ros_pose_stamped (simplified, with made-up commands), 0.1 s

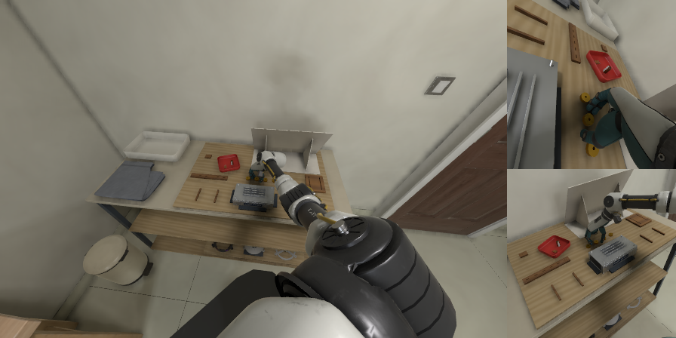R 543 -475 27, 0 0 -100, 98 20 0, 38, tips 15 20 125, 24 74 126, 6 73 125, -10 40 67, -21 39 60. Base. Head -39 45. Camera 55 -57 760, 54 -44 -71, -63 -78 0
pose: {position: {x: 0.5426, y: -0.4751, z: 0.0271}, orientation: {x: 0.632, y: 0.775, z: 0.000, w: 0.002}}
gripper: {position: 0.0383}
thumb: {thumb_x: 0.0151, thumb_y: 0.0203, thumb_z: 0.1246}
index: {index_x: 0.0241, index_y: 0.0738, index_z: 0.1257}
middle: {middle_x: 0.0065, middle_y: 0.0735, middle_z: 0.1255}
ring: {ring_x: -0.0099, ring_y: 0.0403, ring_z: 0.0665}
little: {little_x: -0.0214, little_y: 0.0392, little_z: 0.0599}
base: {forward: 0.0000, left: 0.0000, turn_left: 0.000}
head: {pan: -0.681, tilt: 0.792}

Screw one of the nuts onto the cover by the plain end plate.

pose: {position: {x: 0.5420, y: -0.4745, z: 0.0263}, orientation: {x: 0.632, y: 0.775, z: 0.000, w: 0.001}}
gripper: {position: 0.0379}
thumb: {thumb_x: 0.0151, thumb_y: 0.0204, thumb_z: 0.1238}
index: {index_x: 0.0235, index_y: 0.0740, index_z: 0.1252}
middle: {middle_x: 0.0065, middle_y: 0.0730, middle_z: 0.1259}
little: {little_x: -0.0212, little_y: 0.0392, little_z: 0.0600}
base: {forward: -0.0001, left: -0.0001, turn_left: 0.000}
